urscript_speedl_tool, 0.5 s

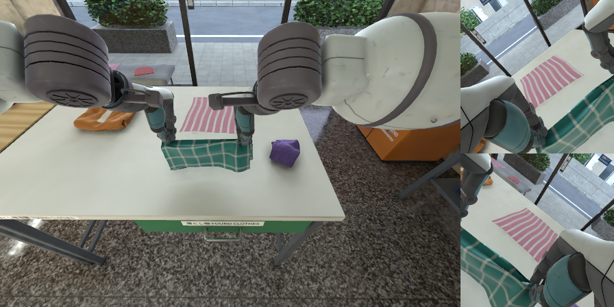R 37 325 351, 0 100 0, -15 0 99, 0, tips 22 50 151, 28 69 154, 5 69 154. L -165 315 349, 0 100 2, -14 2 -99, 0, tips 20 -50 154, 31 -59 154, 5 -59 154. Base. Head 0 48. Camera 1272, 0 74 67, 100 0 0

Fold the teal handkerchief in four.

speedl(in_tool([0.000, 0.000, 0.000, 0.00, 0.00, 0.00]), a=5) # right
rq_move(255) # right
set_thumb([0.000, 0.000, 0.000]) # right
set_index([0.000, 0.000, 0.000]) # right
set_middle([0.000, 0.000, 0.000]) # right
speedl(in_tool([0.000, 0.000, 0.000, 0.00, 0.00, 0.00]), a=5) # left
rq_move(255) # left
set_thumb([0.000, 0.000, 0.000]) # left
set_index([0.000, 0.000, 0.000]) # left
set_middle([0.000, 0.000, 0.000]) # left
set_base([0.000, 0.000, 0.000])
set_head([0.00, 0.00])
